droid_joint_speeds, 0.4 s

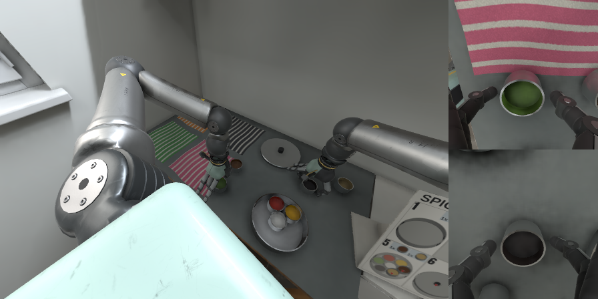R joints 100 -3 -119 69 -66 19 88, 584 25 819, 1 -1 -100, 26 97 0, 71, tips 0 -46 145, 23 101 131, 0 43 147, -23 98 133. L joints 111 68 -126 141 -74 -7 -19, 325 304 820, -1 0 -100, 100 3 -1, 70, tips 0 45 145, 23 -100 131, 0 -43 146, -23 -101 131. Torso joints 663. Base. Head 45 48. Camera 111 58 1388, 47 47 -74, 71 -71 0

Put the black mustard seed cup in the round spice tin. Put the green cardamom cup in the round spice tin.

[-0.01, 0.00, 0.00, -0.01, 0.00, 0.00, 0.00, 0.45, 0.000, 0.000, 0.000, 0.000, 0.001, -0.003, 0.000, -0.006, 0.000, 0.000, 0.004, -0.002, -0.02, -0.01, 0.00, 0.00, 0.01, -0.01, 0.00, 0.45, 0.000, -0.006, 0.000, 0.000, 0.001, 0.003, 0.000, 0.005, 0.000, 0.000, 0.000, 0.000, 0.000, 0.000, 0.000, 0.000, 0.00, 0.00]
